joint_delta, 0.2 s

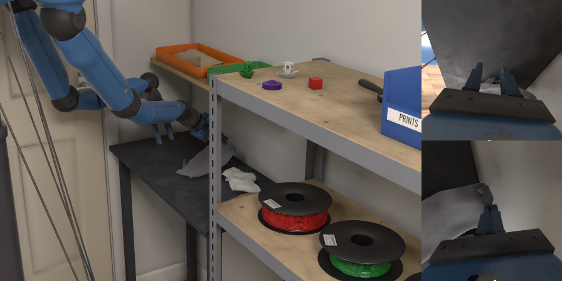R joints -29 32 44 -41 -35 144, 713 42 103, 78 1 -62, 62 0 78, 4. L joints 3 12 86 11 -88 -93, 551 196 84, 17 -18 -97, 98 1 18, 40. Torso joints 737. Base. Camera -367 -1725 899, 47 81 -36, 86 -50 0

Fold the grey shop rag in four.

R500499502500500500498 L487518460509524509500 B500500500
